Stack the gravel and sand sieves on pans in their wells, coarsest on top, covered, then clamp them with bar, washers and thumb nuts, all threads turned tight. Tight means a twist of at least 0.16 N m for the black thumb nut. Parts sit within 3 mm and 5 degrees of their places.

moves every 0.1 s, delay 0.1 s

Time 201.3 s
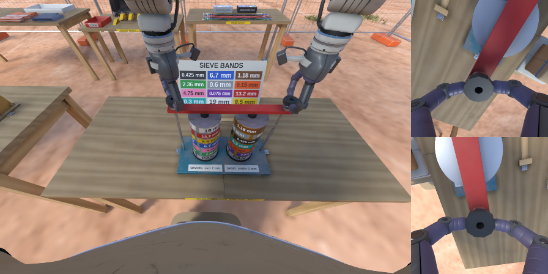C553 R561570332500600500523500597032t500476630i500525630e591493285 L476570332499600501549501413033t500524629i500475630e441485282

R497498498500485500500t500499500i500501500 L498499497500486500500t500501500i500499500
R497499498500474500500t500497500i500503500e495498499 L498499498500475500500t500503500i500497500
R498499499500460499500t500495500i500504500 L499498499500461500500t500506501i500496500
R499498499500449500500t500491502i500507502 L500498499500450500500t500509502i500493502
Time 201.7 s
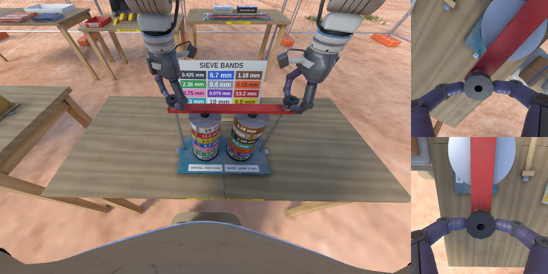C553 R561570332500600500495500600037t500474630i500528631e591491285 L476570332498600500570501429037t500526629i500472631e442486283

R500498499500445500500i500507502 L500499499500445500500t500507502i500495502
R500499499500445500500t500496501i500504501 L499499499500446500500t500503501i500497501
R499498499500444500500i500501500 L499499499501445500500
R499498498500444500500i500499500e500502503 L499499499500445501500
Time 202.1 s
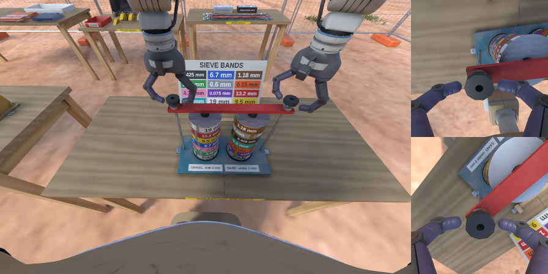C553 R561570332500600500425500566051t500466632i500534632e589489283 L476570332499600499600501500050t500533631i500467632e440489287

R499498498500444500500 L499498499500445501500
R500499499500443500500e500504504 L500499499500445500500
R499499499500443500500e500505505 L499499499500445500500e498506505
R499498499500445500500 L499499498500446500500e500502502
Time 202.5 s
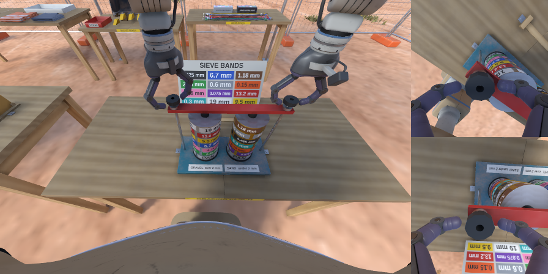C553 R561570332499600500401500489050t500467631i500533632e589489283 L476570333500600498569501573050t500533631i500467632e439493291

R499498498500444500500e498503504 L499499498500445501500e500503502
R499498498500443500500 L499499498500444500500e499504503
R499499499500444500500e498504505 L499498499500445500500e498503502
R499498499500443500500 L499498499500445500500e499503503
